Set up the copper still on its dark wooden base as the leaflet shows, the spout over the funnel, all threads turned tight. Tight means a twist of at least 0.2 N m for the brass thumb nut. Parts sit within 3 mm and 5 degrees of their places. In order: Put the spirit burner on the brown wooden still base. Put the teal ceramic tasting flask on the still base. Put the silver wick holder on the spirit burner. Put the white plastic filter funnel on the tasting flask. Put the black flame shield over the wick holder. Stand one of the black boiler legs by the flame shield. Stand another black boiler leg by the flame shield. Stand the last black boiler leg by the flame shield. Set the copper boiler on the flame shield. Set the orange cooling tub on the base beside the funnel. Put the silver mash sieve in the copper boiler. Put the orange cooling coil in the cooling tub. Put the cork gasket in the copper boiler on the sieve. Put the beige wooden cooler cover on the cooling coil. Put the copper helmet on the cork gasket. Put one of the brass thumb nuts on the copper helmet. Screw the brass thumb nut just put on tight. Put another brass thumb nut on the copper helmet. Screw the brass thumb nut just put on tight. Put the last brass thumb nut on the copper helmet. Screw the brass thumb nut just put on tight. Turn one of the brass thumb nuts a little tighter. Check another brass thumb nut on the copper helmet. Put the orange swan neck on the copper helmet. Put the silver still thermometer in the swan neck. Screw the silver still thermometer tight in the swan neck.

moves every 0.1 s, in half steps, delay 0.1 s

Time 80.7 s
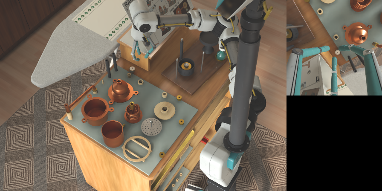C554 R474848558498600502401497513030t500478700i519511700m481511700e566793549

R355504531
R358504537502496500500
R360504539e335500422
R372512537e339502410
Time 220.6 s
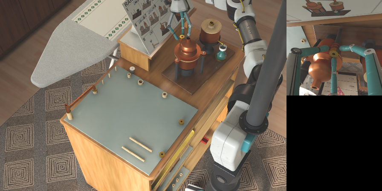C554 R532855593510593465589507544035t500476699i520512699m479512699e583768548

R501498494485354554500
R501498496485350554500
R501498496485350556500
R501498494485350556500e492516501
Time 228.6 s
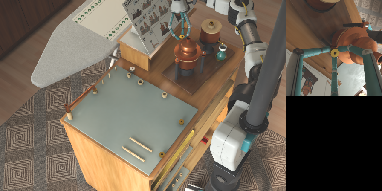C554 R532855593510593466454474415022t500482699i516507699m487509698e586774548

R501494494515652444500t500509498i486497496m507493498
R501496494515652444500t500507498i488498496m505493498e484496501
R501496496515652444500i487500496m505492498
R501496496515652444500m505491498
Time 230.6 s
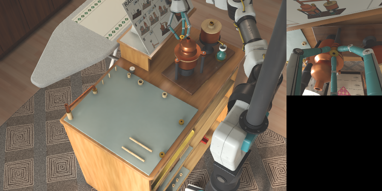C554 R532855593510593466599496517026t500481699i516509698m482509699e584768548

Rm498501500
hold
R501496496
R501496496500492502500
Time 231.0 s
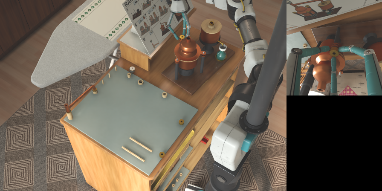C554 R532855593510593466599495514030t500478698i516511698m480510699e583768548

R501496496495454517500
R501496494490410533500e492508499
R501498494486374546500i501500500
R501498494485358552500
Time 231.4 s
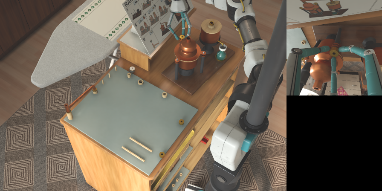C554 R532855593510593465592505540030t500478698i516511698m480510699e583768548

R501498496485352556500t500499500i502500500
R503496496485348556500i502500501m499501501e496516499
R503496496485348556500t500499501i502500501
R501496496485348556500t500499501i502500501m499501500
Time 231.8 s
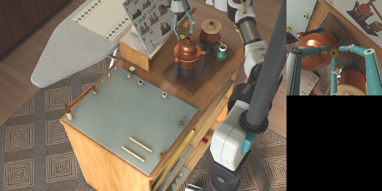C554 R532855593510593465531530590032t500478699i518512698m479511699e584770548

R501498496485348556500t500499501i502500501m500501500e488510500
R501498496485348556500t500499500
R501498494485346556500t500499500i501501500
R501498494485346556500
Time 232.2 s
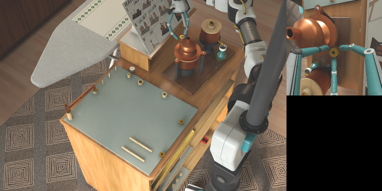C554 R532855593510593466447534578035t500476699i520512700m479512700e585771548

R501498494485346556500
R501496496485348556500e486510502
R501496496485348556500
R501496496485348556500
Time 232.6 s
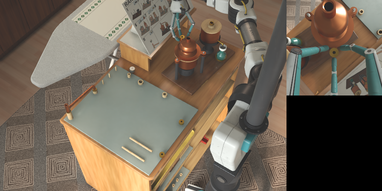C554 R532855593510593466401514509036t500476699i521512699m479512700e585773548

R501496496485348556500
R501496496485348554500e486510500
R501498496485348554500
R501496496485348556500t500503500i498499500m503499500
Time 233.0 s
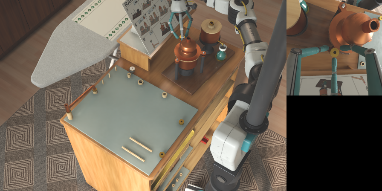C554 R532855593510593465427483434036t500476699i521512699m479512700e585774548

R501496494485346556500t500508500i494496500m508496500
R501496496485354554500t500502500i499499500m502499500e490508498
R501496494489396539500t500506498i493495498m508495497
R501498494495450519500t500510497i488493496m512493495
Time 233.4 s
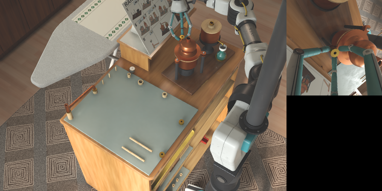C554 R532855593510593466503465406027t500480699i517510699m483510700e585775548

R501496494503520492500t500513496i484491495m516491494
R501496496509578471500m515492495
R501496496514618456500
R501496496514640450500e488494500
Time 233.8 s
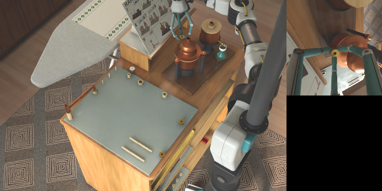C554 R532855593510593466494466406021t500483698i516508699m486509698e585775548

R501496496515648446500i484493494m512491495
R501496494515652444500
R501496494515652444500i482495494m510490497
R501496494515652444500e484494501
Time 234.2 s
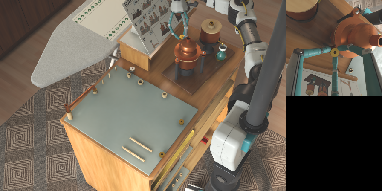C554 R532855593510593466422486439021t500483698i517507699m489509697e585774548

R503496494515652444500i482495494m508489498
R503496494515652444500t500507498i487498496m503492499
R503498494515652444500t500509498i487497496m505490499
R503500494515652444500t500511497i487495495m507489498e486492500
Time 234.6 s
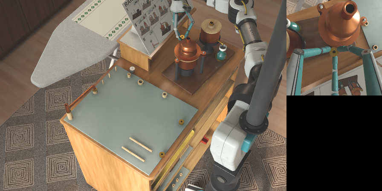C554 R532855593509594466403516516020t500482699i514508699m488509698e585773548

R503500494515652444500t500512496i486494495m509488497
R503500494514654443500i487494495
R503498494514654443500i488494496
R503500494514654443500t500513496i490494497m510488496
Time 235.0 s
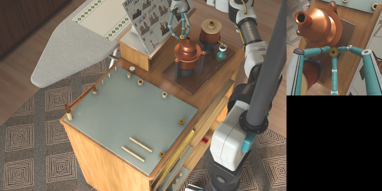C554 R532855593509594466453534582020t500482699i512508697m486508698e585771548

R503500492514652441500e480496499
R503502492516652442500e484494499
R501500492516652442500e482490499
R501500492515652444500t500509497i493494498m509490496e486496500
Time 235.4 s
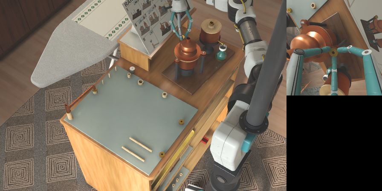C554 R532855594510593466538528588020t500483699i512509697m486508699e584769548

R501500492515652444500t500503499i498498500m503497499e484494499
R501500492515646448500t500499500i501500500m500500499e482496501
R501500492511608459500t500498500i501500500m499500499
Rt500497501i501500500m498500500
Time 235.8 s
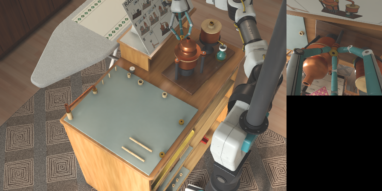C554 R532855593510593466594502534023t500482699i514510698m485510699e584768548

Rt500497500i501501500m498500500
Rt500496500i502502500m497501500
hold
R501496496
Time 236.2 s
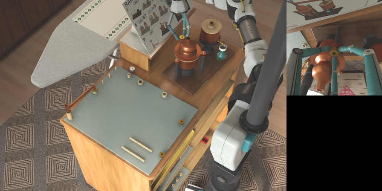C554 R532855593510593466599495516029t500478699i516511698m482511699e583767548

R501496496500494502500t500499500i501500500m498501500
R501496496495456517500i503500501m498501500
R501498496490412533500
R503498496488376547500i503501501
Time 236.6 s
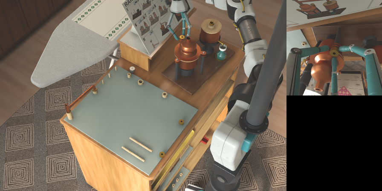C554 R532855593510593466594502533034t500476699i519511698m480512699e583768548

R503498496485358552500t500499500i502501501e490516500
R503498496485352554500
R501498496485350554500
R501498496485348556500e490516500
